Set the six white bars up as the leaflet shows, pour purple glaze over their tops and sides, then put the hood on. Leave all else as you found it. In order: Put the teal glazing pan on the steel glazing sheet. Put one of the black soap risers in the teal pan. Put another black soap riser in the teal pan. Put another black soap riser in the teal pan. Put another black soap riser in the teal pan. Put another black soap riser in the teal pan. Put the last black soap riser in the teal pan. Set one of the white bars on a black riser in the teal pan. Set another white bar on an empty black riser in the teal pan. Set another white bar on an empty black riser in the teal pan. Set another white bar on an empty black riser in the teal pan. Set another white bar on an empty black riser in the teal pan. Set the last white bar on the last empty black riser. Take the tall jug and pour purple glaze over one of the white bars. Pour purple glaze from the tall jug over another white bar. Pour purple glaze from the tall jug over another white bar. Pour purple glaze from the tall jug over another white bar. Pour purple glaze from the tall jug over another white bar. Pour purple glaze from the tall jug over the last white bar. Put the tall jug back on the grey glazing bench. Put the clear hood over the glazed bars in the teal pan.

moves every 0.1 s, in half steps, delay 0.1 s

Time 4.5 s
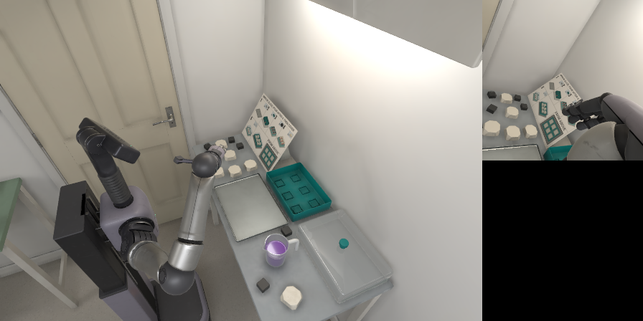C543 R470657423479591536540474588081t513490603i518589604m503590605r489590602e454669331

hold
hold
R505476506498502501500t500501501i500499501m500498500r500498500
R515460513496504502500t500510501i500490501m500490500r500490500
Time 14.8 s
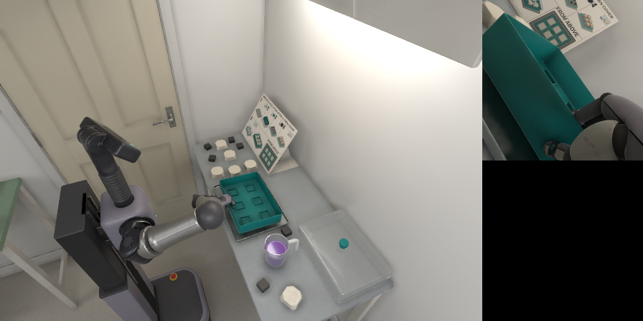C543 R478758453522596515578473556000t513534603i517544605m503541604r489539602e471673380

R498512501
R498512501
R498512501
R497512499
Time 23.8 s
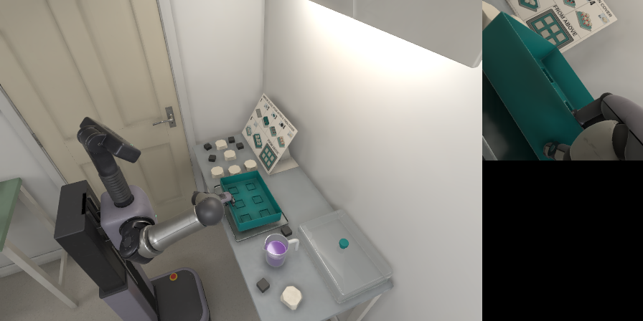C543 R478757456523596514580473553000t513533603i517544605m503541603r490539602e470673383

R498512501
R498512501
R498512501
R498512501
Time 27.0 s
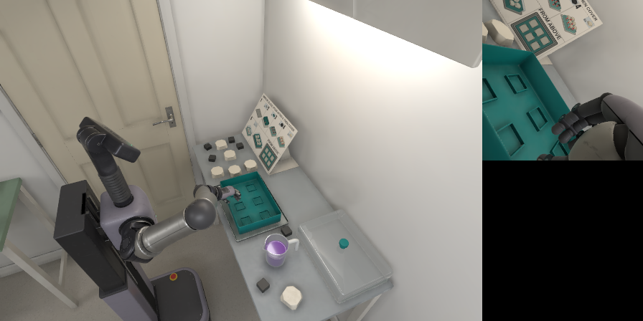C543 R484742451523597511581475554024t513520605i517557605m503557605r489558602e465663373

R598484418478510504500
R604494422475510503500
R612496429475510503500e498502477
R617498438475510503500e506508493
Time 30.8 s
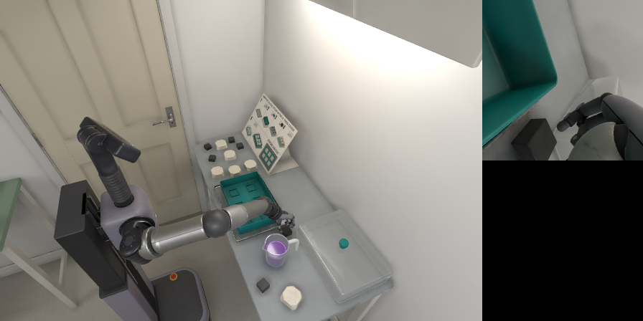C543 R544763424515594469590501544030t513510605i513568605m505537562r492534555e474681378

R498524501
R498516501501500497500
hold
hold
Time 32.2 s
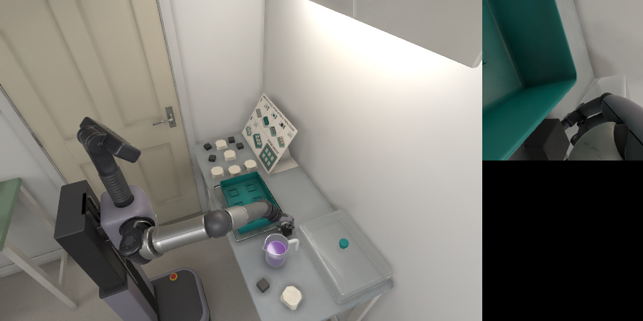C543 R544767424515594469590500544025t513513605i513565605m505537562r492534556e475684379

Rt500504500i500495500
Rt500502500i500498500
Rt500508499i501493499m500500499r500500498
Rt501513497i502488497m500500497
R496484500t501514497i502486497r500500497
R492458502500502500500t501515497i501485497m500500497
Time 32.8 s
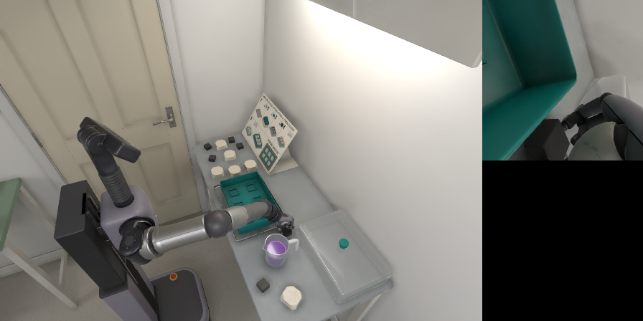C543 R544767424515594469590500544021t513516605i513562605m505537561r492534554e475684379

R481428507500504500500m500500497r500500498
R462408514r500500498
R438406523500506500500m500500497r500500498
R413418530
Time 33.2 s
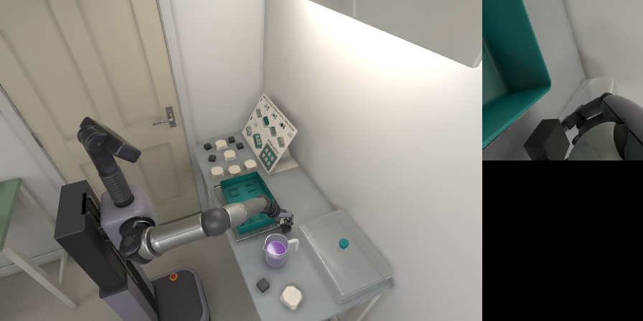C543 R541758425515594469591500542020t513516604i512561605m505537557r492534552e473678377

R392442538500506500500m500500498r500500498
R380464541500506500500m500500498r500500498
R375486544498506501500
R374504542498506501500
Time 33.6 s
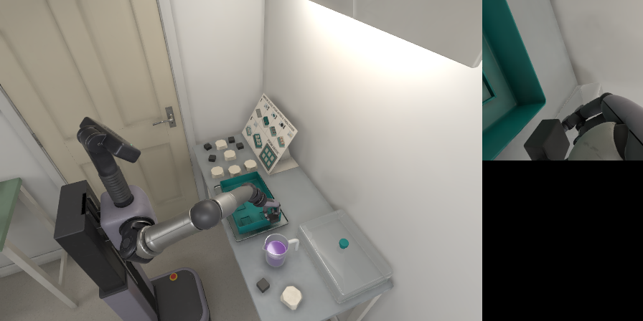C543 R526747430514594469592499540020t513516604i512561605m505537555r492534550e467667377

R378524542498506501500m500501498r500501499
R389546537500506500500
R411562531500506500500
R441570519
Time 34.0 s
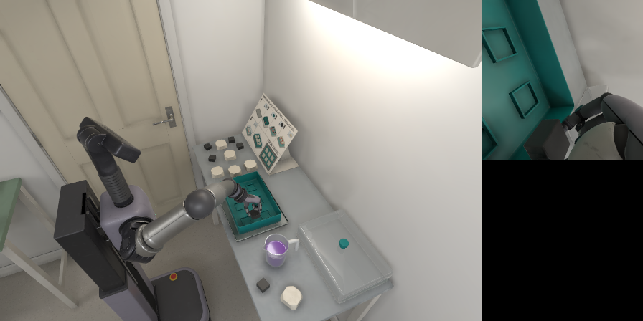C543 R508749436513594468593500537021t513516604i512561605m505537553r492534548e463662384

R468558511r500501499
R485536505
hold
hold
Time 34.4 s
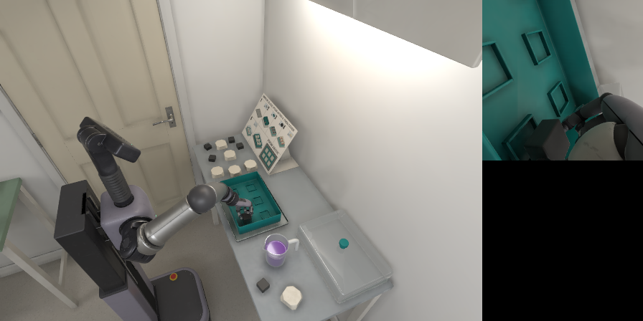C543 R499759439512594468594500535021t513516604i512561605m505538552r492535548e464666390

R498500501500502500500
hold
hold
hold
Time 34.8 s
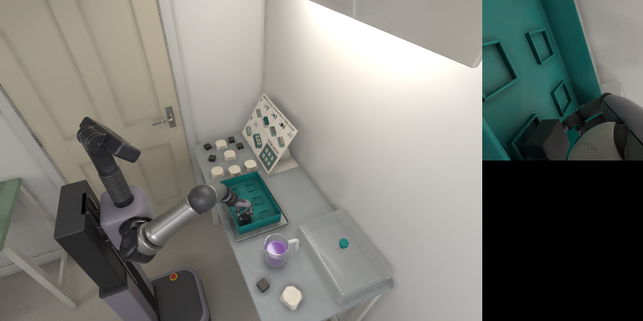C543 R498760440512594468594500534021t513516604i512561605m505538552r492536547e464666391

R499502503
R499504503
R499508503
R498512501
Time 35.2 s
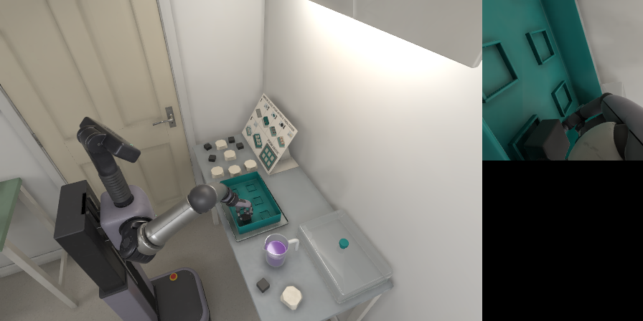C543 R498761440512594468594500534021t513516604i512561605m505538552r492536547e464667391

R498514501
R498514501
R498512501
R498512501
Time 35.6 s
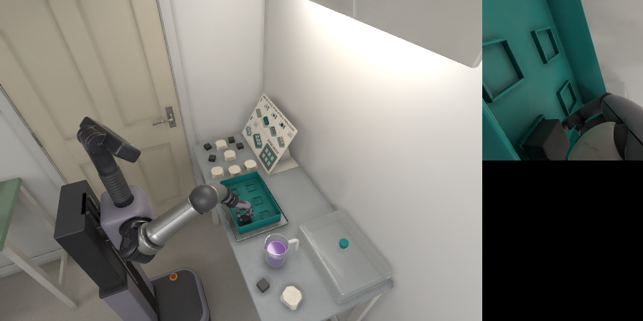C543 R498763440512594468594500534021t513516604i512561605m505538552r492536547e465668392

R498510501
hold
hold
hold
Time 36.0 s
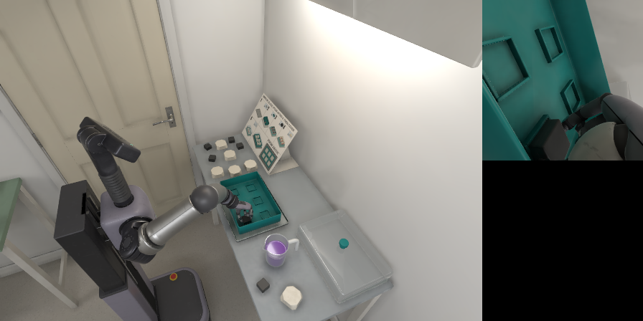C543 R498765440512594468594500534021t513516604i512561605m505538552r492536547e465669393

Rt500510498i501490498
R500498500t500502500i500498500
Rt500499500i500501500
R500492500500502500500t500498500i500502500
R499468498504510498500t500497500i500503500
R498440496510522498500t500495500i500506500m500500501r500500501
R496414482515532495500t500492500i500508500m500499505r500499504
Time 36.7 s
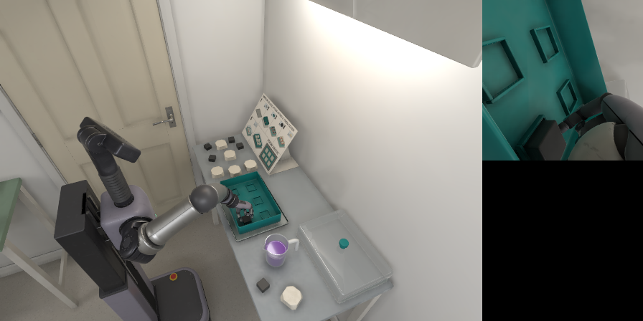C543 R499763440512594468595500533025t512514604i512564605m505538552r492536547e465668392

R495402462517540494500t500494500m500498506
R492414433520544495500t500497500m500499506r500499505
R491436407520546495500i501501500m500500505r500499505
R490462385520546495500m500500504
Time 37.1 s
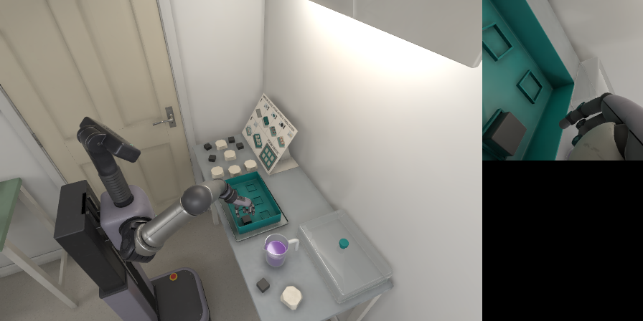C543 R498748433508597476599494509034t512507605i512572605m505536559r492534552e461660384

R488482377519546493500m500500503
R493494373519546493500
R498498375520546495500e486498396
R507500375518546496500
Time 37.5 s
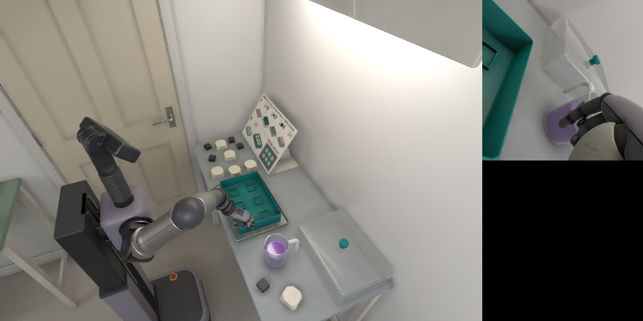C543 R497745413506599486598491482034t512507605i513572605m505536562r492534555e458655369

R516500375518546496500
R526500377517546494500
R534500380519546493500
R542500383519546493500
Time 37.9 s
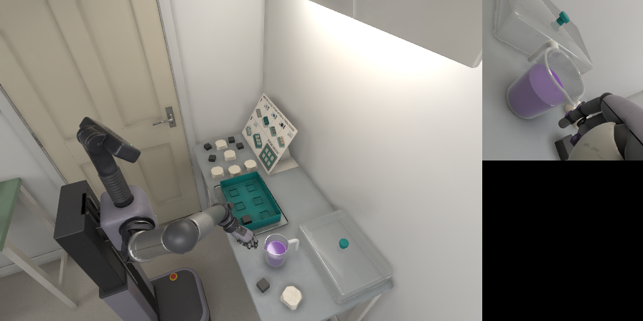C543 R499745395506600494591492459034t512507605i513572605m505536562r492534555e455656351

R548502386520546495500
R551508387520546495500
R551520394517544494500e484542434
R541536414515540495500
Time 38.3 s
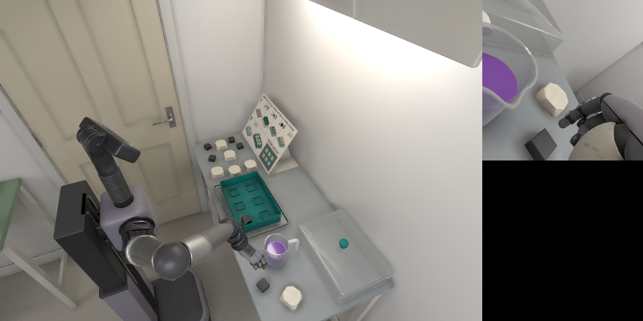C543 R508746374510599506575496434034t512507605i513572605m505536562r492534555e451661336

R529548440513534494500
R513540467509522496500
R505524487504512498500
hold
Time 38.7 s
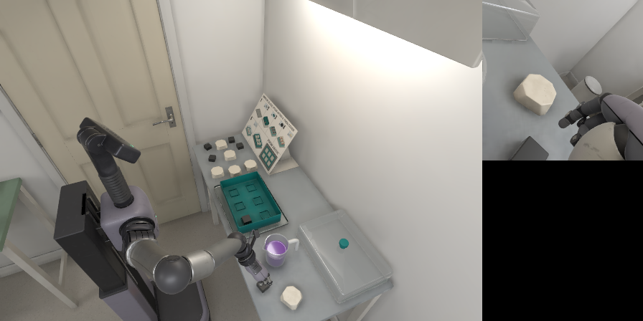C543 R513752364513599511562500422034t512507605i513572605m505536562r492534555e451667330

hold
hold
hold
R499516503
R499534503
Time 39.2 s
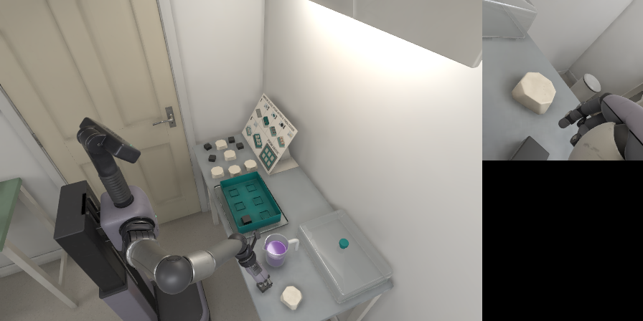C543 R513753364513599511561500421034t512507605i513572605m505536562r492534555e452668331

R499550503
R499558503
R500554504
R500546504
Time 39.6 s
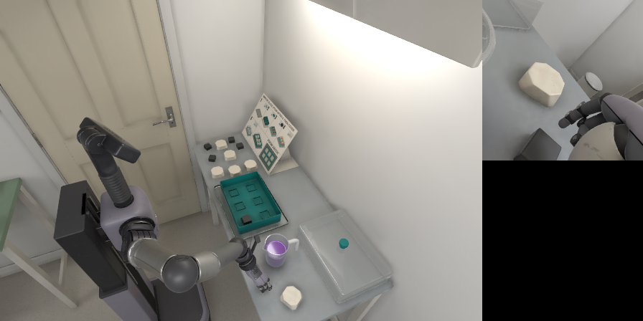C543 R513761364513599510561500421034t512507605i513572605m505536562r492534555e455670332

R499530503
hold
hold
hold
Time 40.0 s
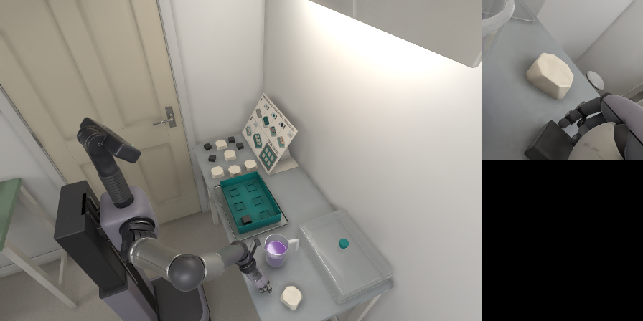C543 R514766364513599510561500421034t512507605i513572605m505536562r492534555e459673334

hold
Rt501505500i500495500
hold
Rt500504500
Rt500504500i500495500
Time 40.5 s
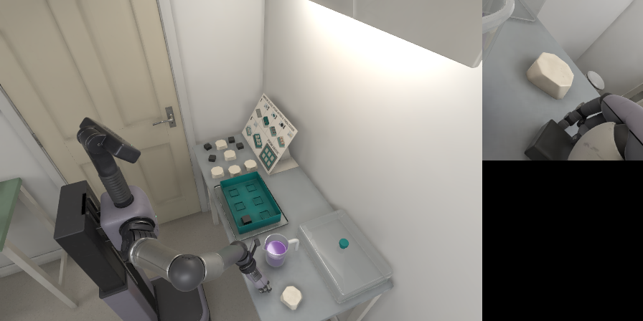C543 R514766364513599511561500421030t513510605i513568605m505536562r492534555e459673334

Rt500504500i500495500
Ri500495500
Rt500504500i500495500
Rt500504500i500499500
Ri500495499
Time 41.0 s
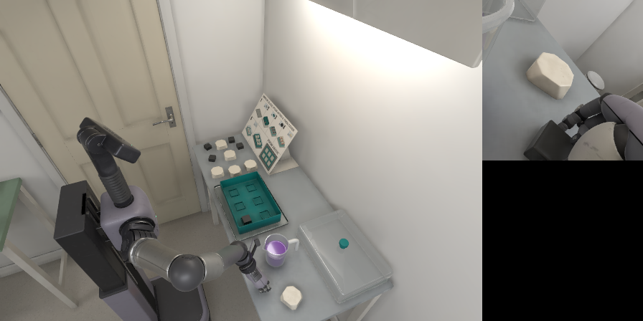C543 R514766364513599511561500421022t513514605i513563606m505536562r492534555e459673334

Rt500510498i501490498m500500498r500500498
Rt501514497i502485496m500500497
Ri502486497r500500497
R497482504499502498500t501515497i502485497m500500497
R496452506499504498500i501485497m500500497r500500498
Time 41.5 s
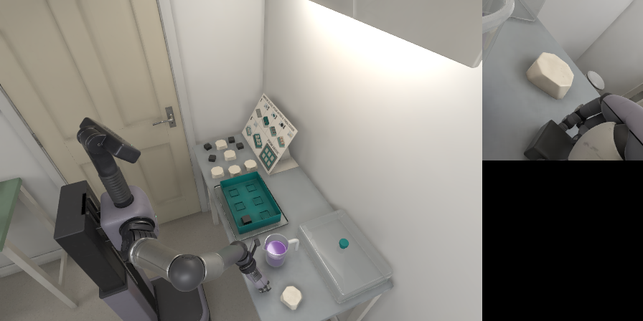C543 R514766364513599511561500421020t513516604i513561605m505536560r492534553e459673334

R489422523500506500500r500500498
R478402546500510500500m500500497r500500498e474454506
R463404575500510500500
R451422601500512500500m500500497r500500498
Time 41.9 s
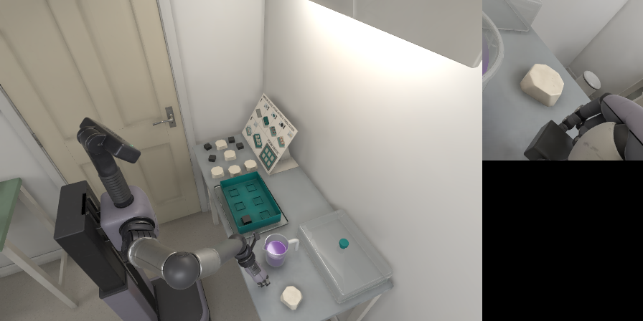C543 R512756367514598510559500419020t513516604i512561605m505536557r492534551e455668334

R444450620500512500500
R443472631500512500500
R448488638500512500500m500501499r500501499
R460496643501512502500
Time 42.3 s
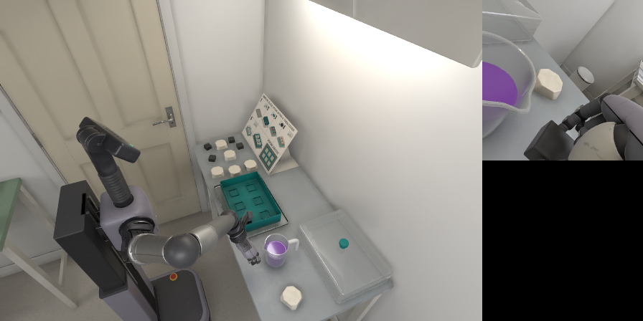C543 R504746385516598509553499415020t513516604i512561605m505536554r492534549e457661346

R478500645501512502500
R500500648501512502500m500501499r500501499
R523500646501510502500
R543500641500510500500
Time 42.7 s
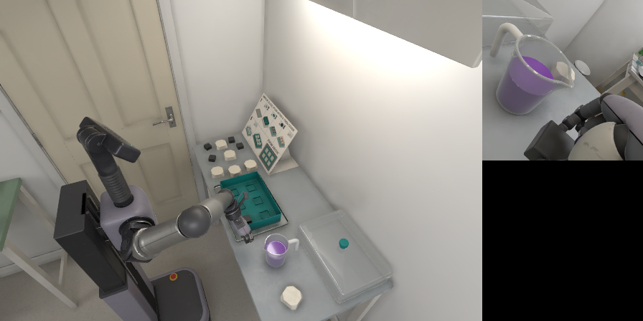C543 R500746408516598508547499411021t513516604i512561605m505537553r492535548e463660367

R561502633502510499500
R573506627502512499500
R578520618502512499500
R576542610502512499500
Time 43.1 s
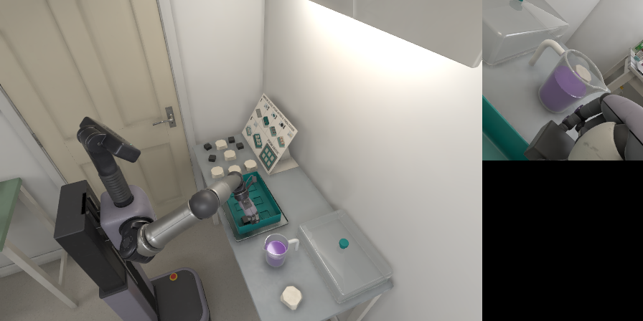C543 R509746430516599506541499409021t513516604i512561605m505538552r492535547e466668388

R563560590502510499500
R542572560501508497500
R524562531
R512538512501502497500
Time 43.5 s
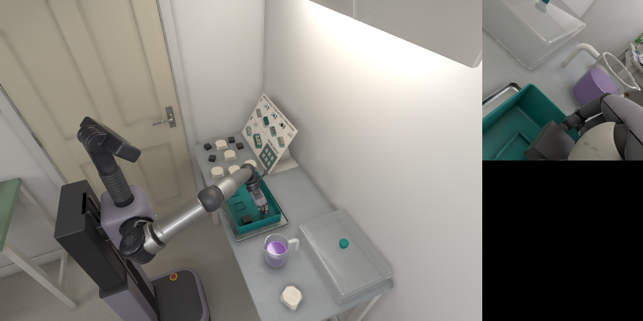C543 R519753445515599506535500406021t513516604i512561605m505538552r492535547e467686406

R505516502
hold
hold
hold
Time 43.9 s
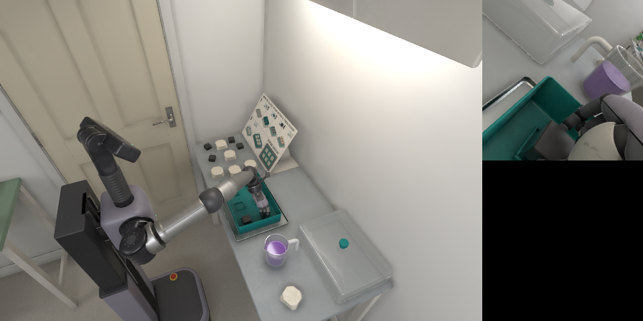C543 R521760448516599506534500406021t513516604i512561605m505538552r492535547e467691408

hold
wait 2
R499502498
R499506498
R499510498
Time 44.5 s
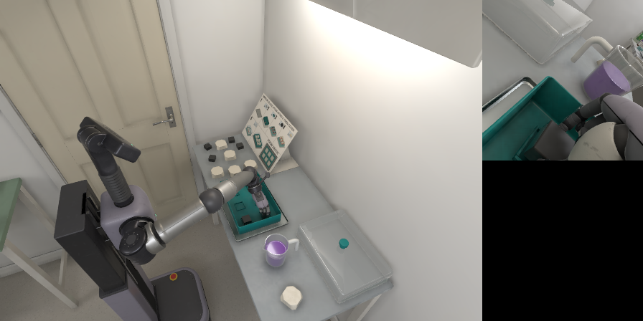C543 R521760448516598506534500406021t513516604i512561605m505538552r492535547e467691408

R499512498500502500500
R497512499
R497512499
R498514501
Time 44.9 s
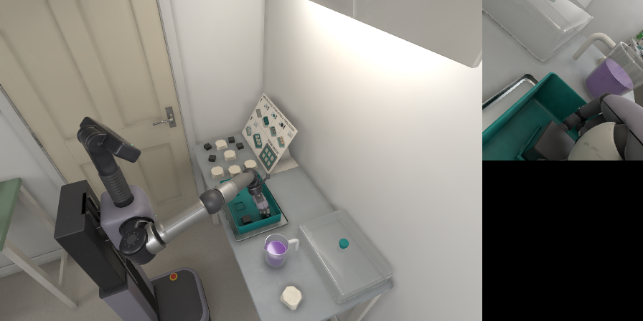C543 R522762447516599506533500406021t513516604i512561605m505538552r492535547e467693409

R498512501
hold
hold
R497500499
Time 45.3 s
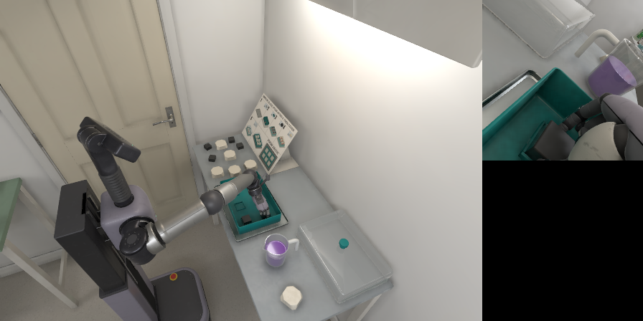C543 R522764447516599506533500406021t513516604i512561605m505538552r492535547e467694409

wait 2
R498498501t500513497i502487497r500501499
Rt500506499i501494499
R498496501t500499500i500501500r500499500
R497492499t500498500i500502500r500499501
R497474499t500497500i500503500
R497452499t500496500i500504500
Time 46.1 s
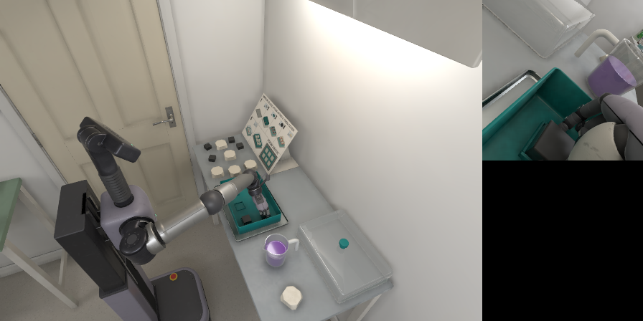C543 R521764447516599506533500406023t513514604i512562605m505538552r492536547e467694409

R498428501t500493500i500507500m500499503r500499503
R498410501t500495500m500500505r500499505
R498412501t500497500m500500505
R497424499m500500505r500500505
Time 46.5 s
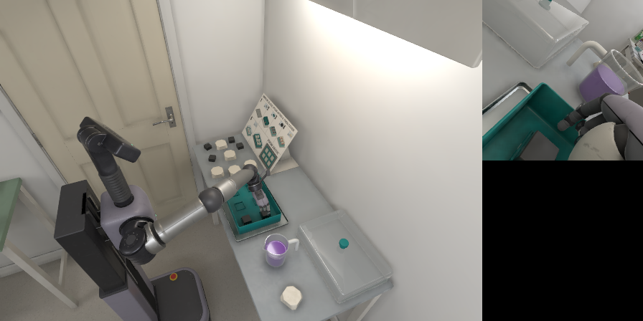C543 R522755447516598506533500406032t512508604i512569605m505537555r492534550e466688408

R497450499m500500504
Rm500499504
Rm500499503
Rt500501500
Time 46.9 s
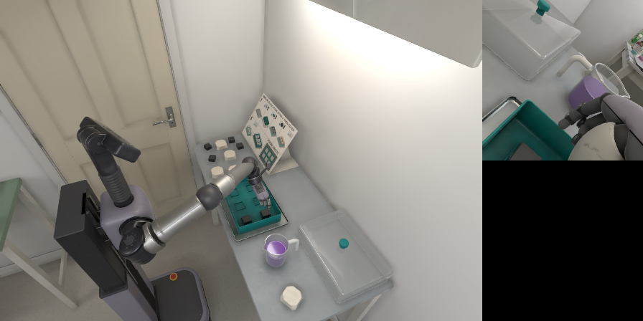C543 R521745447516599506533500406034t512507604i512570605m505537560r492534555e466683406

hold
hold
B501502500
B502509500
B505518500
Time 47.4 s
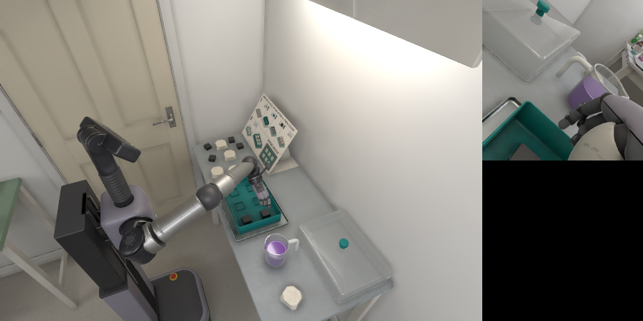C543 R521745448516598506533500406033t512508604i512570605m505536562r492534555e466683407

B508527500
B511536500
B513544500
B514550501
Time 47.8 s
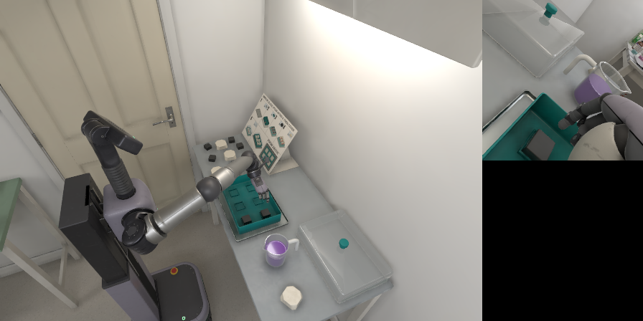C543 R520745459516598506533500406033t512508604i512570605m505536562r492534555e465683418

B516555501
B517560500
B518563500
B519565501
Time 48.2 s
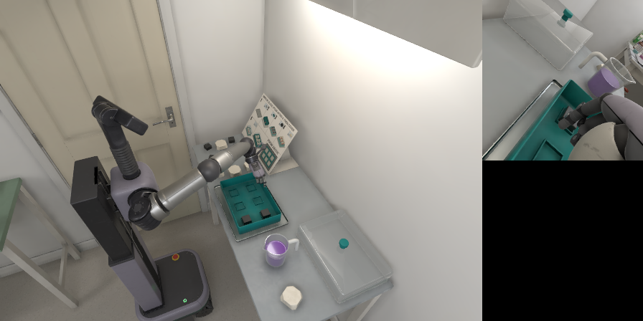C543 R519745481516598506533500406033t512508604i512570605m505536562r492534555e463683443

B519565501
B518563500
B517560500
B516557500
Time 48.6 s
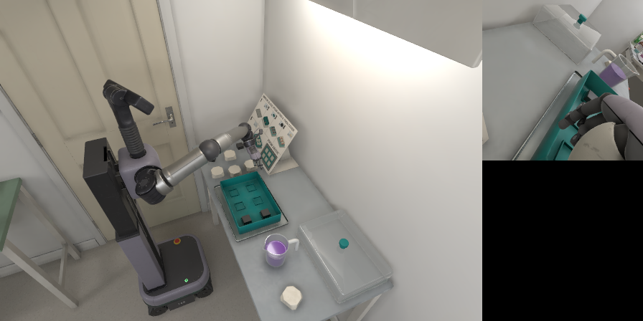C543 R516745515516599506533500406033t512508604i512570605m505536562r492534555e460683473

B515552500
B513545501
B511538501
B509530500
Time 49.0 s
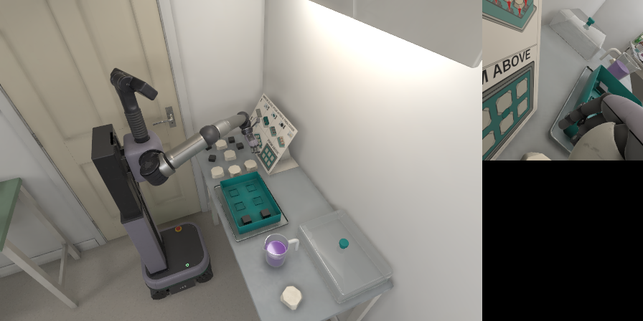C543 R514745536516599506533500406033t512508604i512570605m505536562r492534555e458683497

B506520500
B503511500
hold
hold
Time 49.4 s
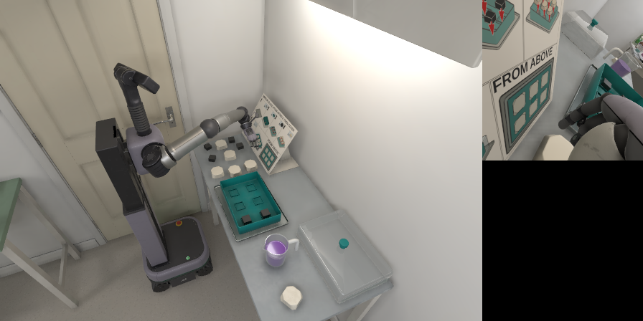C543 R513745549516599506533500406033t512508604i512570605m505536562r492534555e458683507

hold
hold
hold
hold
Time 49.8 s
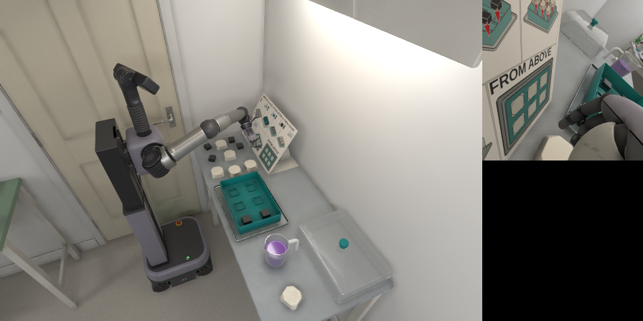C543 R513745548516599506533500406033t512508604i512570605m505536562r492534555e458683507

hold
R471498500498488501500t500499500i500501500
R442498503496474502500
R415498503495462504500
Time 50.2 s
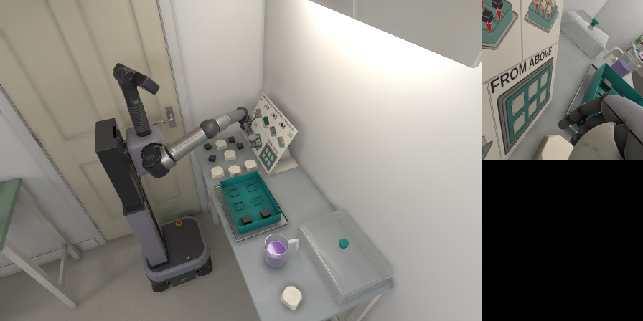C543 R513745548516599506534500406033t512508604i512570605m505536562r492534555e458683507

R399498502494456505500i500501500
R394498501494454505500
R393498502494454505500
R391498503494452507500
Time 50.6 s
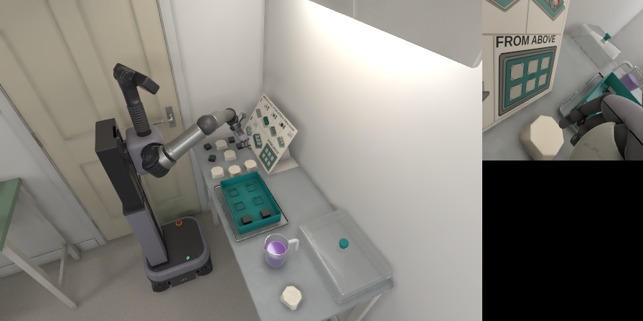C543 R498745549513599506555498417034t512507604i512571605m505536562r492534555e456672501

R391498503493452508500
R391500503493452508500
R393500504492452506500
R393504504494452505500
